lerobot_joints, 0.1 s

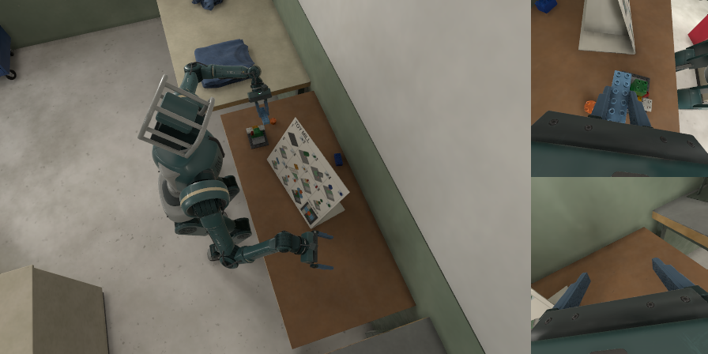R joints 2 27 33 124 -157 76 6, 455 -504 189, 81 -33 -48, -37 -93 1, 110. L joints 32 66 -33 101 -67 77 -70, 417 260 116, 0 -71 -71, -100 0 0, 30. Torso joints 355. Base. Camera 147 -725 1503, 11 42 -90, 96 -29 -2
{"right_j1.pos": 2.2, "right_j2.pos": 26.7, "right_j3.pos": 33.3, "right_j4.pos": 124.4, "right_j5.pos": -156.8, "right_j6.pos": 76.3, "right_j7.pos": 5.5, "right_grip.pos": 100, "left_j1.pos": 31.9, "left_j2.pos": 66.4, "left_j3.pos": -33.4, "left_j4.pos": 101.3, "left_j5.pos": -67.4, "left_j6.pos": 77.2, "left_j7.pos": -69.9, "left_grip.pos": 28, "t1.pos": 355.3, "forward.pos": 0.0, "left.pos": 0.0, "turn_left.pos": 0.0}

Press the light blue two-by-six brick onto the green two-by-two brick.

{"right_j1.pos": 2.3, "right_j2.pos": 26.7, "right_j3.pos": 33.2, "right_j4.pos": 124.4, "right_j5.pos": -156.8, "right_j6.pos": 76.3, "right_j7.pos": 5.6, "right_grip.pos": 100, "left_j1.pos": 23.4, "left_j2.pos": 74.7, "left_j3.pos": -30.7, "left_j4.pos": 106.7, "left_j5.pos": -61.8, "left_j6.pos": 73.5, "left_j7.pos": -75.8, "left_grip.pos": 0, "t1.pos": 355.3, "forward.pos": 0.1, "left.pos": 0.0, "turn_left.pos": 0.0}
